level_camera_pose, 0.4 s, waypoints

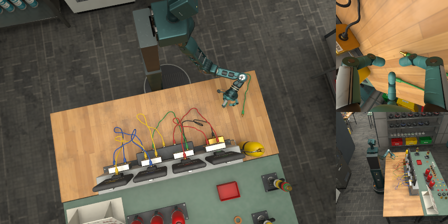R 447 1401 256, -5 87 -49, 71 38 60, 35, tips 0 -26 136, 23 13 137, -22 13 137. Base. Camera 1482, 0 99 14, 100 0 0
R612850314495587451571538560035t500500500i500500500m500500500 B500500500

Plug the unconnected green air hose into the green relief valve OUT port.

R619858325473580446535560572035
